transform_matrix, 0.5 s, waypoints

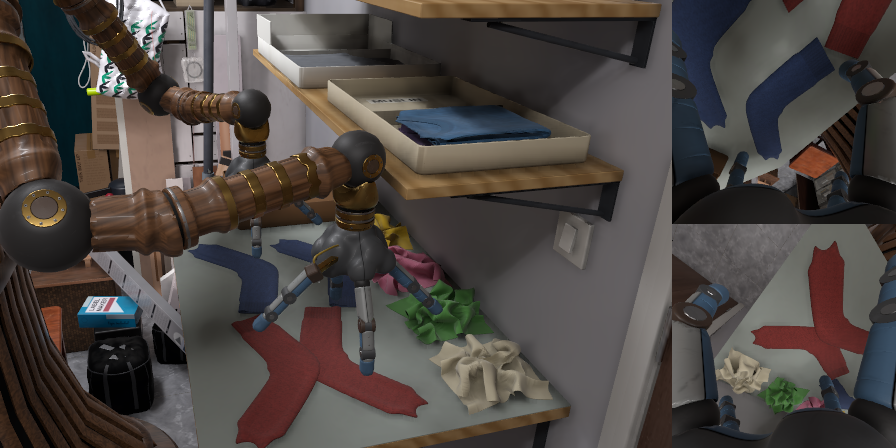R 603 -441 989, 0 0 -100, 0 100 0, 192, tips 0 -106 179, 146 0 158, 0 106 179, -146 0 158. L 497 41 948, 0 0 -100, -5 -100 0, 192, tips 0 106 179, 146 0 157, 0 -106 179, -145 0 159. Camera 379 -1275 1552, 21 89 -41, 98 -22 3
right matrix: -1.000 0.002 -0.002 0.603 0.002 1.000 0.002 -0.441 0.002 0.002 -1.000 0.989; gripper: 0.192; thumb: 0.000 -0.106 0.179; index: 0.146 0.000 0.158; middle: 0.000 0.106 0.179; ring: -0.146 0.000 0.158
left matrix: 0.998 -0.055 -0.003 0.497 -0.055 -0.998 0.004 0.041 -0.003 -0.004 -1.000 0.948; gripper: 0.192; thumb: 0.000 0.106 0.179; index: 0.146 0.000 0.157; middle: 0.000 -0.106 0.179; ring: -0.145 0.000 0.159

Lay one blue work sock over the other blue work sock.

right matrix: -1.000 0.022 0.000 0.572 0.022 1.000 0.003 -0.417 0.000 0.003 -1.000 0.983; gripper: 0.157; thumb: 0.000 -0.091 0.179; middle: 0.000 0.084 0.179
left matrix: 0.956 -0.295 -0.004 0.500 -0.295 -0.956 0.000 0.061 -0.003 0.001 -1.000 0.944; gripper: 0.157; thumb: 0.000 0.091 0.179; middle: 0.000 -0.083 0.179; ring: -0.146 0.000 0.158
